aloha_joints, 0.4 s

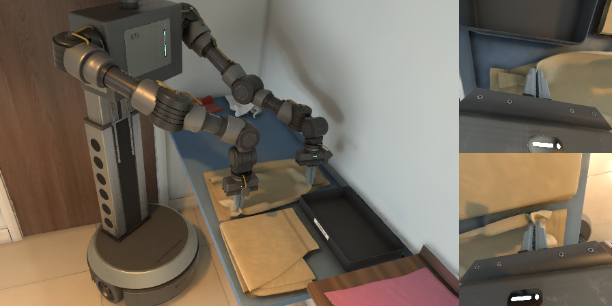R joints 80 0 -112 55 -65 4 2, 591 -78 47, 0 0 -100, -56 -83 0, 3. L joints 53 -1 4 33 -23 -76 -22, 727 202 52, 16 -15 -98, -67 -74 0, 2. Torso joints 800. Base. Camera 1089 -931 924, -45 70 -56, 82 57 5
[0.929, -0.014, 0.067, 0.579, -0.399, -1.329, -0.378, 0.02, 1.391, 0.006, -1.963, 0.956, -1.143, 0.076, 0.028, 0.02, 0.800, 0.000, 0.000, 0.000]

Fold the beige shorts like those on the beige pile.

[0.942, -0.011, 0.053, 0.521, -0.374, -1.282, -0.397, 0.00, 1.373, -0.002, -1.974, 0.924, -1.127, 0.076, 0.012, 0.04, 0.800, 0.000, 0.000, 0.000]
